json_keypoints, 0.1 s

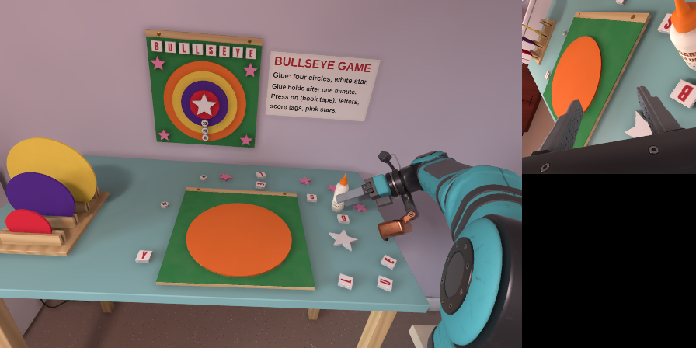R 598 108 114, -2 82 -57, 75 -36 -55, 68. Camera -145 188 600, 84 18 -52, 25 -96 8
{"arm": {"points": [601.3, 9.5, 182.7, 565.2, 123.7, 138.0, 631.5, 91.7, 89.5]}}

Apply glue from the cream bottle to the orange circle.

{"arm": {"points": [648.9, -28.7, 188.1, 625.1, 81.7, 128.2, 708.3, 56.5, 113.6]}}
